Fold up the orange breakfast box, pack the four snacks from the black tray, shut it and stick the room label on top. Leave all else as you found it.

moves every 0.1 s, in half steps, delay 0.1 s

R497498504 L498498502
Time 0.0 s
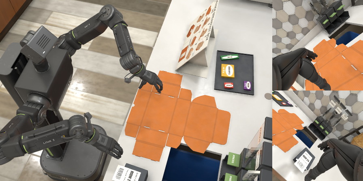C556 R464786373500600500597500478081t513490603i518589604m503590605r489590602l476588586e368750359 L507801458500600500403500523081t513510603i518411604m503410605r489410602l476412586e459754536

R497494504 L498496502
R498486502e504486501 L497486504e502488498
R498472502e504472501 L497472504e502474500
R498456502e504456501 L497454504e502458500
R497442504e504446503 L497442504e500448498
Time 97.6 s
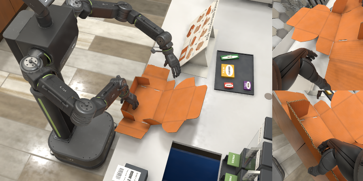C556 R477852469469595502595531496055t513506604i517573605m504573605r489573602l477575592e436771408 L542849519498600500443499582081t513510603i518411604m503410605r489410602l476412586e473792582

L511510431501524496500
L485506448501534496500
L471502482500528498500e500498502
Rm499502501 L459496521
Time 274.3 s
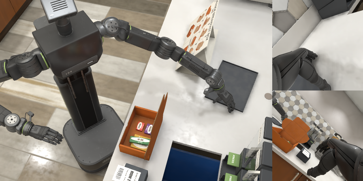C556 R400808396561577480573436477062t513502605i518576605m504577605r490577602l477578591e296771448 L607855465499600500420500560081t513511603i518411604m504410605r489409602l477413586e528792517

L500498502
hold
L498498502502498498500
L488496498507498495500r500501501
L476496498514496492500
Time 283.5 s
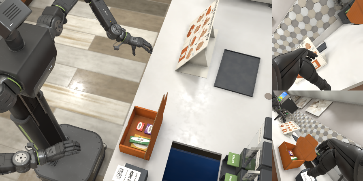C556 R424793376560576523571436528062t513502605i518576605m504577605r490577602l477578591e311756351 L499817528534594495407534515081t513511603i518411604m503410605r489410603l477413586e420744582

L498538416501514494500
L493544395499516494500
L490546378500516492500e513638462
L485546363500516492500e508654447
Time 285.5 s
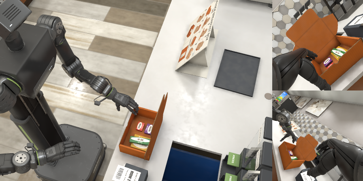C556 R424793375560576523571436528062t513502605i518576605m504577605r490577602l477578591e311756351 L478827442526596490411528537081t513511603i518411604m503410605r489410603l477413586e401820509

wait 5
L499498504
hold
hold
L499498504
hold
hold
R510456490t500504500i500495500m500495500r500496500l500492501e503482493 Lt499491501i500504501m500505500r500504499l500504502
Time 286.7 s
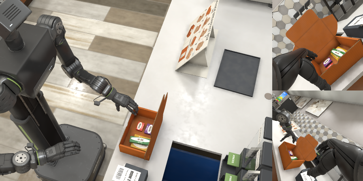C556 R424793375560576523571436528062t513502605i518576605m504577605r490577602l477578591e311756351 L478827442526596490411528537081t513511603i518411604m503410605r489410603l477413586e401820509

R523414478t500510500i500490500m500490500r500490500e513464484 L499500504t499485501i500510501m500510500r500510499l500508504
R530382469t500512500i500488500m500488500r500489500l500493501 Lt500484501i500512500m500512500r500511500l500510505
R535370468t500502500i500499500m500499500r500494500l500497500 Lt500487500m500512500r500512500l500512503
R535368466t500507499i500496500m500498500r500495500l500495500 Lt500487500i500509499m500512500r500512500l500512501
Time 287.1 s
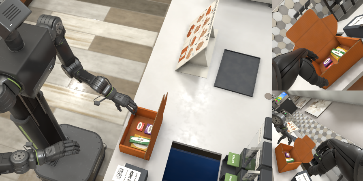C556 R427780371560577523571436528042t513512605i518566605m504566605r490567602l477570592e313749348 L478827442526596490411528537061t513496604i518423606m503421605r489421602l477423591e401820509

R538366469t500502500m500497500 Lt500494500i500512500m500512500r500512500l500505500
R548370474500504500500t500504500 Lt500494500i500506500m500507500r500505500l500504500
R560380485499510504500t500504500i500498500m500499500 Li500505500m500505500r500505500
R578412507498516510500t501511498i500494499m500498500 Lt500496500m500501500l500503500
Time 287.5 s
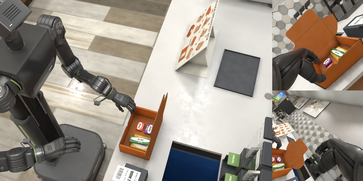C556 R434759365559577523572437528037t513515604i518563605m504564605r490564602l477565592e320741344 L478827442526596490411528537040t513486604i518433605m504434605r489433602l477433592e401820509

R594444528499522514500t500502500i500498500m500499500 Lt501482496i500511499m500505499r500503500
R610468545499528516500t500497500i500502500 Lt500498500i500502500m500501500
R623480552499536516500 Lt501486497i500509499m500506499
R628484555499542518500i500502500 Lt500509502i500497501m500500501
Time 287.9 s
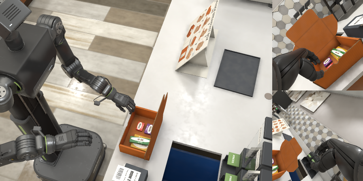C556 R447750368554583517580444522031t513519604i518561605m504563605r490564602l477565592e334739337 L478827442526596490411528537024t513475603i518440605m504437605r489436602l477435592e401820509

R632484557499544518500
R633484562498542520500e726526522
R632488566496540520500 Li500498500m500499500
R631492570496538522500e700478564
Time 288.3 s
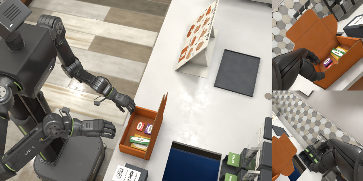C556 R471749377545589505589455500035t513516604i518563605m504563605r490564602l477565592e378748336 L478827442526596490411528537033t513483605i518438606m504437606r489436602l477435592e401820509

R629500571496538522500e675450576 Le505504497
R621516572494532519500e644434580
R608536573493526513500e613430578
R594562575495516507500e590456572
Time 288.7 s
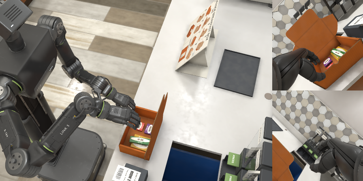C556 R493750388533594496593467483035t513516604i518563605m504563605r490563602l477565592e403740348 L478827442526596490411528537035t513484605i518437605m504437605r489436602l477435592e401820509

R580582574e577492567
R571594575 L498498502
R566600573
R552582561498500500500
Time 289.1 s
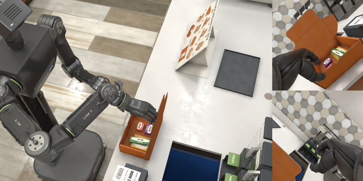C556 R506763400530595493592469478035t513516604i518563605m504563605r490563602l477565592e416740359 L478827442526596490411528537035t513484605i518437606m504437605r489436602l477435592e401820509

R529552538
hold
R499506506
hold
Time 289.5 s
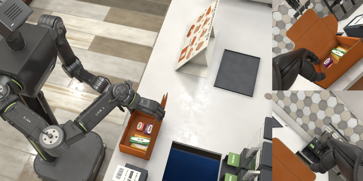C556 R512771406530595493592469478035t513516604i518563605m504563605r490563602l477565592e419744364 L478827442525596489411528537035t513484605i518437606m504437605r489436602l477435592e401820509

hold
hold
R500504502 L500504500
R495534503 L506534499e517498519
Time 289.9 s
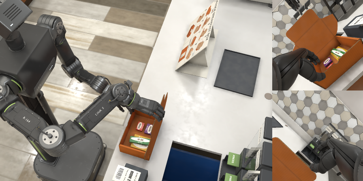C556 R512772406531595493592469478035t513516604i518563605m504563605r490563602l477565592e419744364 L478827442526596490411528537035t513484605i518437605m504437605r489436602l477435592e401820509

R493566503500502500500 L514566499e531496538
R491582502 L519582497500502500500e540492546
R495578503 L519578497e540492538
R495552503 L512552500e528492524
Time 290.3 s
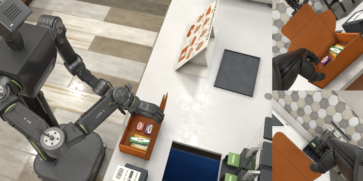C556 R511781406530595493592469477035t513516604i518563605m504563605r490563602l477565592e419749364 L481837441526596490411528537035t513484605i518437605m504437605r489436602l477435592e406819515

L504526501e516496511
hold
hold
hold
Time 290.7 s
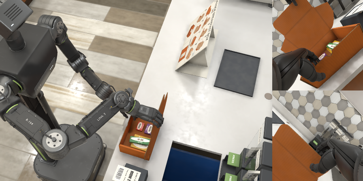C556 R511786406530595493592469477035t513516604i518563605m504563605r490563602l477565592e419751364 L482842441525596489411528537035t513484605i518437605m504437605r489436602l477435592e408818517

hold
hold
Rt500502500i500498500m500498500r500497500l500497500 Lt500496500i500503500m500503500r500503500l500502500
Rt500504500i500495500m500496500r500495500l500495500 Lt500493500i500506500m500505500r500505500l500505500
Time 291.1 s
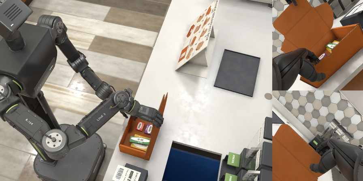C556 R511786406530595493592469477035t513516604i518563605m504563605r490563602l477565592e419751364 L482842441525596489411527537033t513484605i518438605m504438605r489437602l477435592e408818517

Rm500496500r500495500l500495500 Lm500505500r500505500
Rt500504500i500495500m500496500r500494500l500495500 Lt500494500i500506500m500505500r500505500l500505500
Rt500503500i500495500m500496500r500494500l500495500 Lt500495500i500506500m500505500r500505500l500505500
Rt500503500i500495500m500496500r500494500l500495500 Lt500495500i500506500m500505500r500505500l500505500
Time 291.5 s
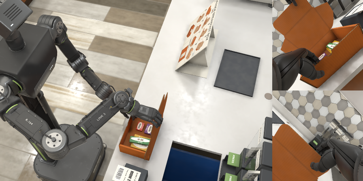C556 R511786406530595493592469477024t513520604i518556605m504558605r490555602l477558592e419751364 L482842441525596489411527537018t513476605i518445606m504444606r489443602l477442592e408818517

Rt500503500i500495500m500496500r500494500l500495500 Lt500495500i500506500m500506500r500505500l500505500
Rt500503500i500495500m500496500r500494500l500495500 Lt499494500i500506500m500506500r500505500l500505500
Rt500503500i500495500m500496500r500494500l500495500 Lt499494500i500506500m500506500r500505500l500505500
Rt500504500i500495500m500496500r500494500l500495500 Lt500494500i500507500m500506500r500505500l500505500
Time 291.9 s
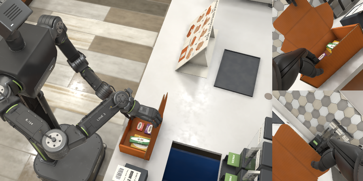C556 R511786406530595493592469477015t513524604i518550605m504553605r490548603l477552592e419751364 L482842441525596489411527537005t512469605i518453606m504451606r489450602l477448592e408818517

Ri500495500m500496500r500494500l500495500 Lt500494499i500506499m500506499r500505500l500505500
Rt500504500i500495500m500496500l500495500 Lt501493498m500502499r500507500l500507500
Rt499504500i500494500m500496500l500495500 Lt502482492i499511495m500503497r500507500l500507500
Rt499504500m500496500 Lt504471485i498516492m500506496
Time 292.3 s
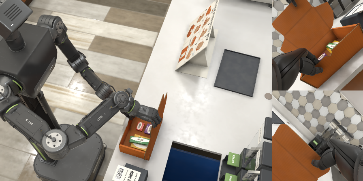C556 R511786406530595493592469477007t513527604i518545606m504548605r490543603l477546592e419751364 L482842441525596489411527537000t513467605i518455606m504455605r489455603l476454592e408818517

Rt500504500m500495500 Lt504468482i498518491m500507496r501506497l501503499
Rt500499500i500498499m500495500 Lr502507497l502504499
Rt501511496i499492497m500499499r500496500l500496500
Rt502523490i498486494m500497497
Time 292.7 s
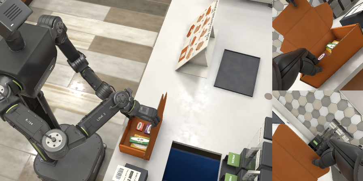C556 R511786406530595493592469477001t513529604i518542605m504543605r490541603l476543592e419751364 L482842441525596489412527538000t513466604i517456606m503456604r489457603l476456593e408818517

Rt504531484i498482492m500495496
Rr501494497l502497499
Rt504530485i497482491r501493496
hold
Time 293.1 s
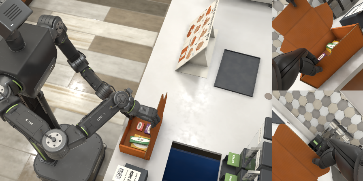C556 R511786406530595493592469478000t513531604i517541605m503541603r489539603l476541592e419751364 L482842441525596489412527538000t513466604i517456606m503456604r490457603l476456593e408818517

Rt504531484r502495497
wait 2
Lm501506498r501507496l502505498
hold
R498498498
hold
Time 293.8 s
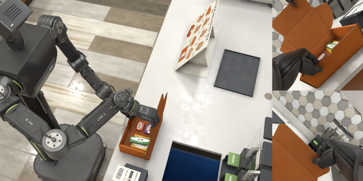C556 R511786406530595493592469478000t513531604i518541605m503541603r490540603l476541592e419751364 L482842441525596489412527538000t513466604i517456605m503456605r489457603l476456593e408818517

hold
hold
L500504502e506498501
R496498499499500496500 L500508502e509498504
R491500502497500485500t503530484i498483492m501497499 L500512502t503470483m501505497l503504498e507498503
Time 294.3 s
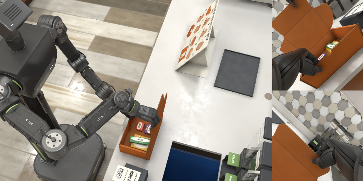C556 R511786406530595493592469478000t513531604i518541605m503541603r490540603l476541592e419751364 L482842441525596489412527538000t513466604i517456605m503456605r489457603l476456593e409818517

R485504503493498470500 L498514502e504500501
R479506504491498460500
R479506504490498453500e475536479
R479508504490498453500
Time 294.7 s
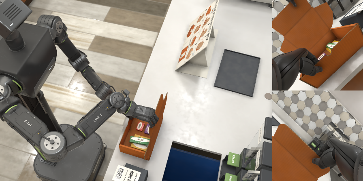C556 R509786406544589490587454480000t513531604i518541605m504541603r490539602l477541592e416756361 L482842441526596489412528538000t513465604i517455606m504455605r489457603l477455592e410818518

R479510504491496451500
R479512504491496451500
R481514505491496451500
R483518503491494451500
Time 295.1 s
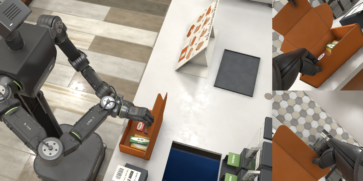C556 R507787407563576486574435484000t513530604i518542605m504541603r490539602l477541592e413761359 L482842441526596489412528538000t513465604i517455606m504455605r489457603l477455592e410818518

R484522501493492452500e478550500
R486528501493490452500e479548502 Lt502471484m500505499
R488534500493490452500
R494544497495488452500
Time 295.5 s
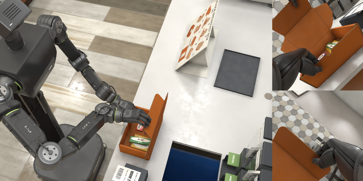C556 R504789408583554486553416491000t513531604i518542605m504541604r490539602l477541592e408771359 L482842441526596489412528538000t513465604i517455606m504455605r489457603l477455592e410818518

R501552494497488453500
R510560492497486453500
R516564491496488455500t502528486i498481491m500495498l500497499
R523566488496488455500e508564565
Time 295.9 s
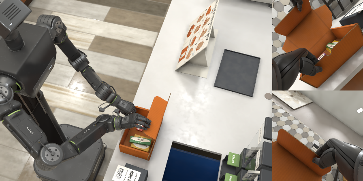C556 R505796408595529490529404497000t513532603i518542605m504542604r490540603l478540592e407779364 L482842441526596489412528538000t512465604i517455606m504455606r489457603l477455592e410818518

R525566488498490459500e512564576
R516550491499492471500t502530485i498484492m499496498l499499500e509550561
R507530495
Rt503531484
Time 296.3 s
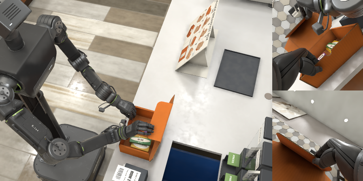C556 R509804406600508495508400500000t512531604i518541605m504542604r490541603l478539592e409788373 L482842441526596489412528538000t512465604i517455606m504456606r489457603l477455592e410818518

hold
hold
hold
R490494500503500517500m501495497r501493496l498499499
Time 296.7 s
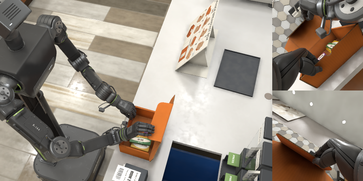C556 R509804406600506495506400501000t512531604i518541605m503542604r489541603l477540592e409788374 L482842441526596489412528538000t512465604i517455606m504455606r489457603l477455592e410818518

R479480504504500533500
R468466506504500545500
R466462510503498547500
R472472507504496535500t504530484r502494497l497500500
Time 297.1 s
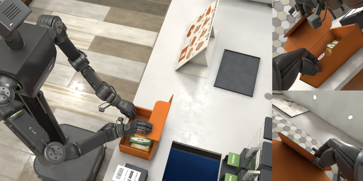C556 R506801407597523494523403499000t512531604i518542605m503542604r489541602l477540591e406786367 L482842441526596489412528538000t512465604i517455606m504456606r489457603l477455592e410818518

Rl500499500
hold
Rr501496498l501499500
hold
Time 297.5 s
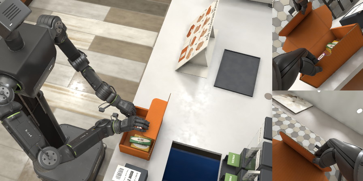C556 R503799408594534495534406498000t513532604i518542605m503542603r490541602l477539591e402782361 L482842441526596489412528538000t512465604i517455606m504456606r489457603l477455592e410818518

Lt502472485i499517492m500505497r501508496
R500500500500500500500
hold
hold
hold
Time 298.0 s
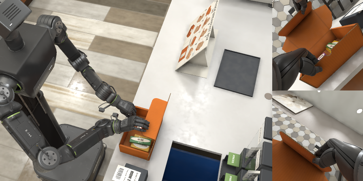C556 R503798408594533495533406499000t513532604i518542605m503542603r490541602l477539591e402782361 L482842441526596489412528538000t512465604i517455606m503456605r488457603l476456592e410818518

Rt502527486i498484492m501496498r500497499
Rt501513495i499493497m500498499r500499499
Rt500499500i501500500m499500500r501500500
Rt500499500i501501500m500501500r500501500l500501500
Rt500499500i500501500m500502500r500502500l500502500 Lt502472485i499516492r503509496
Rt500499500i500502500m500503500r500503500l499503500
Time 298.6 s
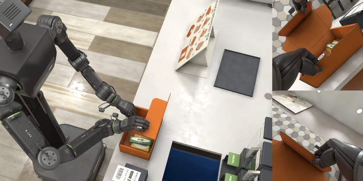C556 R503798408594533495533406498001t513529604i519544606m503543603r490542602l477540591e402782361 L482842441526596489412528538000t512465604i517455606m503456605r488457603l476456592e410818518

Rt500497500i500504500m500504500r500504500l499504500
Rt500491500i500516500m500511501r500511500l499514501
Rt500490500i499519499m500513502r500514500l500518500
Rt500494500i499513498
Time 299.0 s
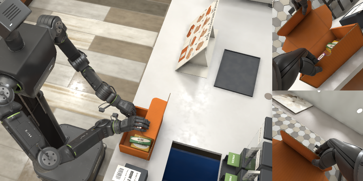C556 R503799408594534495534406498016t513524604i519554606m503551604r490550602l476549592e402782361 L482842441526596489412528538000t512465604i517455605m503456605r489457603l476456592e410818518

Ri499502499m500505500r500507501
Rm500502500l501503500
Ri500497501r500501500
Rl500501500
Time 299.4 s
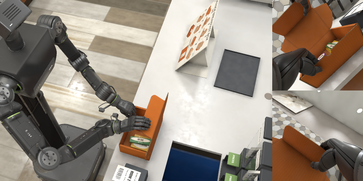C556 R503799408594534495534406498027t513520604i518560605m503559605r490559602l477561592e402782361 L482842441526596489412528538000t512465604i517455605m503456605r489457603l476456592e410818518

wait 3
Ri500499500
hold
R502502502
hold
Ri500498499
hold
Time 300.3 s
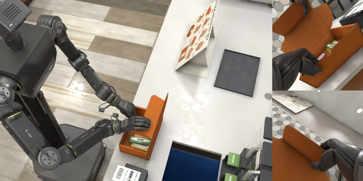C556 R503799408594534495534406498027t513520604i518559606m503559605r490559602l477561592e402783361 L482842441526596489412528538000t512465604i517455605m503456605r489457603l476456592e410818518

hold
R477492494 Lt501473486i499516493m500504498r501509495l502505498
R454482485
R435474467
